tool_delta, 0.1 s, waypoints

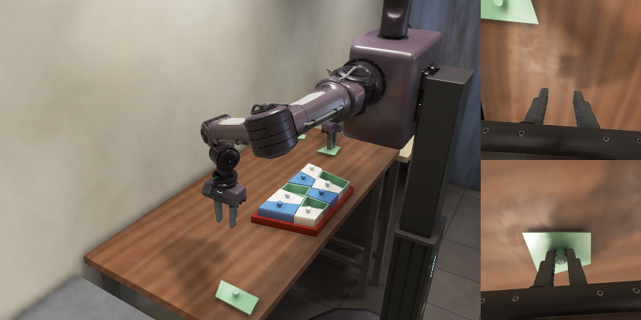R 378 859 1761, 0 100 -1, 65 0 76, 17. L -48 760 1080, 0 100 0, -83 0 56, 36. Base. Camera 1739, 0 46 89, 100 1 0

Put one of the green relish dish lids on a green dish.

R500495469500501501493 L507492523501501500500 B500500500
